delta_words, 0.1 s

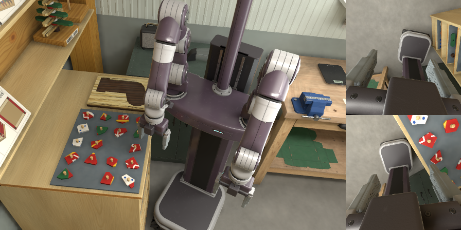R -10 879 709, 0 100 0, -89 0 45, 94. L 265 892 489, 0 100 0, -89 0 45, 94. Base. Camera 1127, 5 72 69, 100 -7 0

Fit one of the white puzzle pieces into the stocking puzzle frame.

R left 4 down 11 near 2 cw 1 close 40 L right 0 B500500500
